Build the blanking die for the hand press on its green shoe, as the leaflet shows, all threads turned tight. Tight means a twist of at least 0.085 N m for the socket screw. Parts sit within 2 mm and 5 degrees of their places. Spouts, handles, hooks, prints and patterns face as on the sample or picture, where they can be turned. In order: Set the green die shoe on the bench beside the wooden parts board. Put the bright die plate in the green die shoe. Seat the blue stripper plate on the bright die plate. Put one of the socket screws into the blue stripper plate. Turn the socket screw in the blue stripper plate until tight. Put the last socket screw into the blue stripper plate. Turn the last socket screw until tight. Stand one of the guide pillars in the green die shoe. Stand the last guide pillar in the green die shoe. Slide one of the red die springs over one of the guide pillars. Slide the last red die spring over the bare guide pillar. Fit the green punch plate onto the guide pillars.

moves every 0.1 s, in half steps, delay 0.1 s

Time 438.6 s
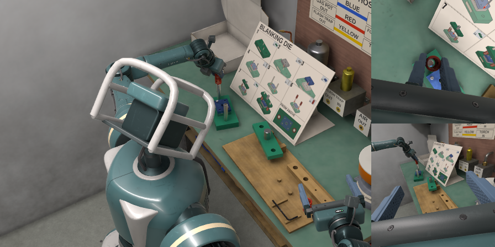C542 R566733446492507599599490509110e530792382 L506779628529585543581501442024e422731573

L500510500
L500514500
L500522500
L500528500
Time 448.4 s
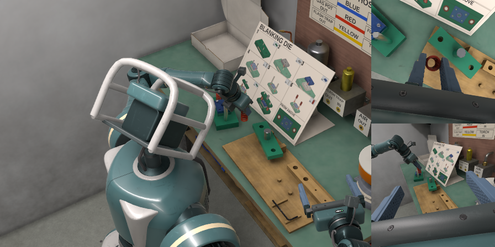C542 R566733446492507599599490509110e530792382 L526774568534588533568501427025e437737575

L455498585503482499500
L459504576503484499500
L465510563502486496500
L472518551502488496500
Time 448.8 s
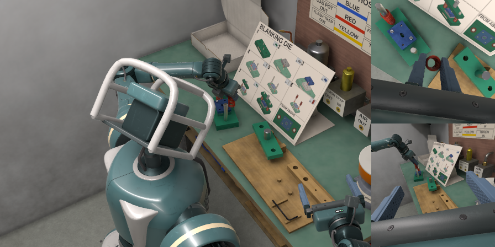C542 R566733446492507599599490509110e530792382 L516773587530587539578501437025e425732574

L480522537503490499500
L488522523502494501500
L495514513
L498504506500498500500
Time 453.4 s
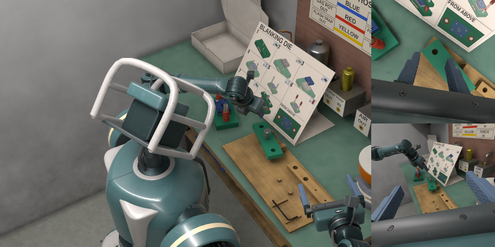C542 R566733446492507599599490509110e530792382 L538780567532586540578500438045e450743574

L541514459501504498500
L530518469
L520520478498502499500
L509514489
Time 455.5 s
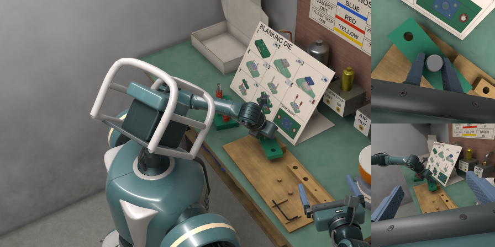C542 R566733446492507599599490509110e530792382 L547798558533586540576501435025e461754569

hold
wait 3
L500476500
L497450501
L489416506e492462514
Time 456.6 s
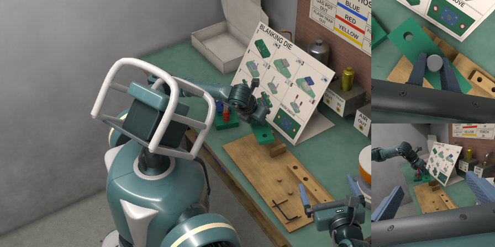C542 R566733446492507599599490509110e530792382 L537781561533586538575501434025e455745573

L412472554
L416472565
L423474570503500499500
L427474576
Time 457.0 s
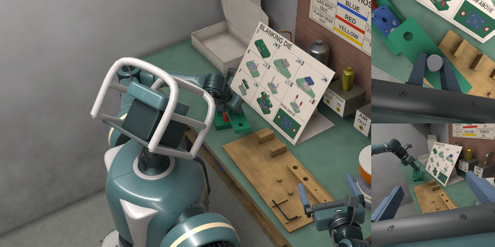C542 R566733446492507599599490509110e530792382 L518777574534586538574500433025e431735574

L434474579
L448474582503500499500
L462480580503502499500
L476494568
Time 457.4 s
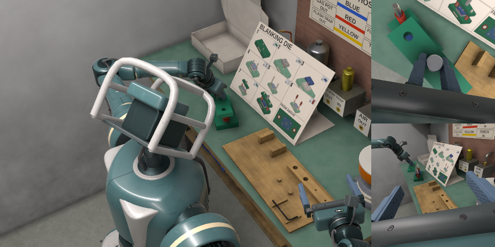C542 R566733446492507599599490509110e530792382 L506774592534586538574500432025e413724569

L483506556
L490514539
L493514523
L497504507
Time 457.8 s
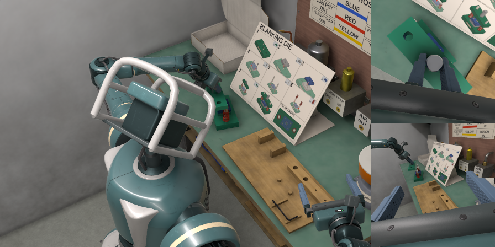C542 R566733446492507599599490509110e530792382 L502777604534586538573501432025e410722568

hold
hold
hold
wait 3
L498488495501502498500
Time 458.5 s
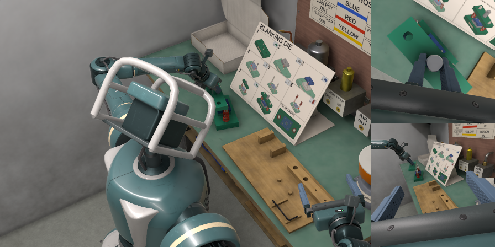C542 R566733446492507599599490509110e530792382 L502779605534586538573501432025e410723568

hold
hold
hold
L510492508
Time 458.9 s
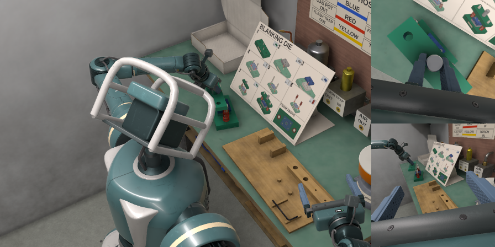C542 R566733446492507599599490509110e530792382 L502778605535586538573500431025e410722568

L519496521
L522498525503500499500
L517496520
L513492514
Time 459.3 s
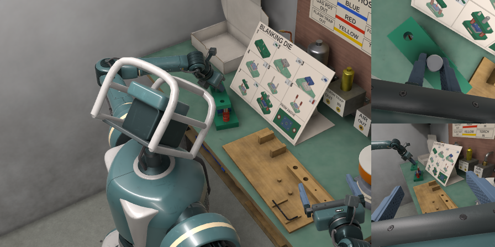C542 R566733446492507599599490509110e530792382 L506780609535586538573501431025e414725570

L512492512
L508492508503500499500
L505490504
L500492500
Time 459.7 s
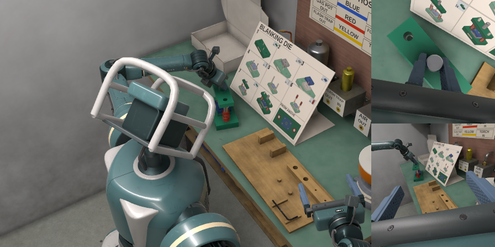C542 R566733446492507599599490509110e530792382 L509781612535585539573501431025e417728571

L499496497
L499502497
L499502497
L499504497
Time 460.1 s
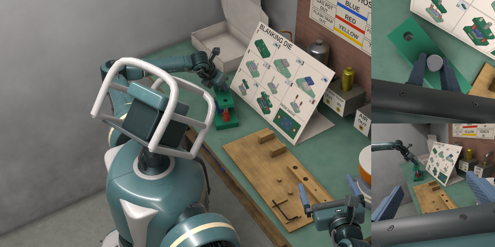C542 R566733446492507599599490509110e530792382 L509783612535585539573501431025e418728571

L499508497
L499512497
L497512497
L497510497
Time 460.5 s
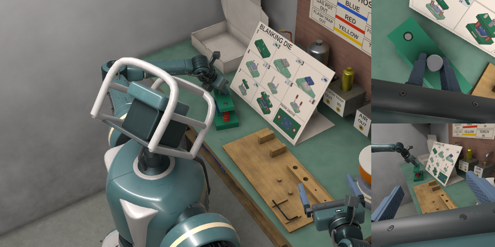C542 R566733446492507599599490509110e530792382 L509787612535585539573501431025e418729572

L499508497
L499504497
L499500497
hold
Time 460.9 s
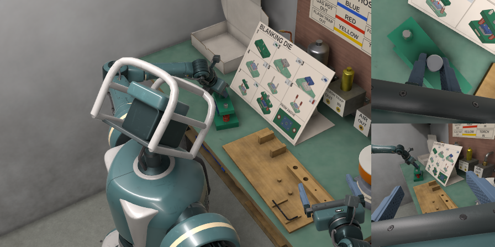C542 R566733446492507599599490509110e530792382 L509791612535585538573501431025e418729572

hold
L499502497502500501521
hold
hold
L498506499
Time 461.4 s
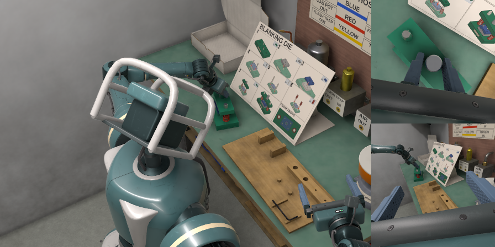C542 R566733446492507599599490509110e530792382 L509790612535585539573501431037e419729572

L498500499
L498482499
L498460499
L498440495
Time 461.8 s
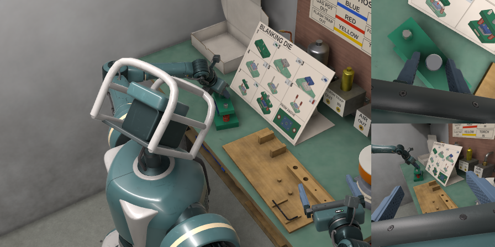C542 R566733446492507599599490509110e530792382 L509789612535585539573502431046e418729572

L495430487500500500534
L485438470
L475450457
L473464452
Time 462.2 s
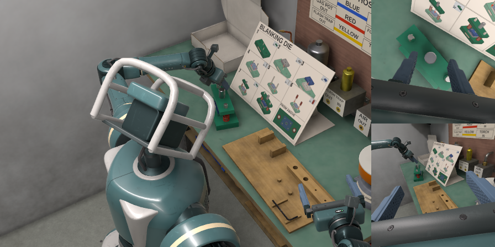C542 R566733446492507599599490509110e530792382 L507775609535585539573502431058e415726570

L476476455
L481482462e477492488
L485488470
L492494484
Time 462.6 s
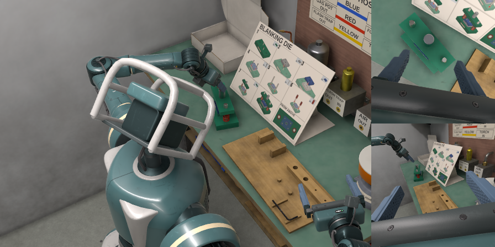C542 R566733446492507599599490509110e530792382 L502769599535585539573502432080e408721567

hold
L500502500
hold
hold
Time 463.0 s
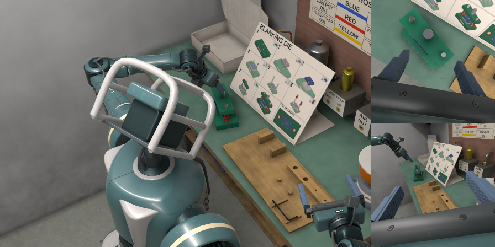C542 R566733446492507599599490509110e530792382 L501768597535585539573501432080e407721566

hold
hold
hold
hold
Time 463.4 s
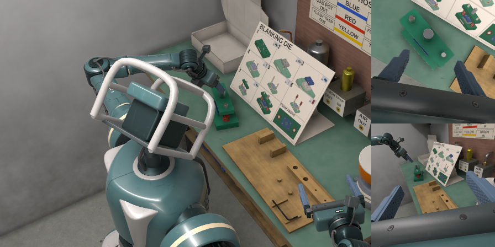C542 R566733446492507599599490509110e530792382 L501768597535585539573501432080e407721566

hold
hold
hold
hold
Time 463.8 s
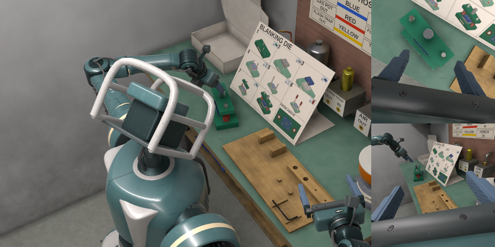C542 R566733446492507599599490509110e530792382 L501768597535585539573501432080e407721566

done
